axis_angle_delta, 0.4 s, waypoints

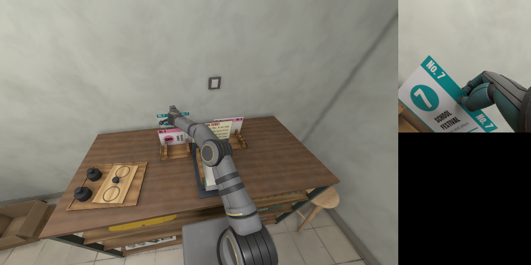R 765 188 198, 53 0 -85, 85 0 53, 0, tips 13 35 103, 17 42 105, 3 43 104. Base. Camera 22 145 695, 73 -13 -67, -17 -99 0

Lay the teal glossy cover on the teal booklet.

position: -6.2 1.7 10.6; rotation: 0.06 0.62 -0.78 9.0; gripper: 0.0; thumb: 0.6 3.4 -2.3; index: -0.2 -2.3 -1.5; middle: 0.2 -1.2 -0.7
base: 0.0 0.0 0.0
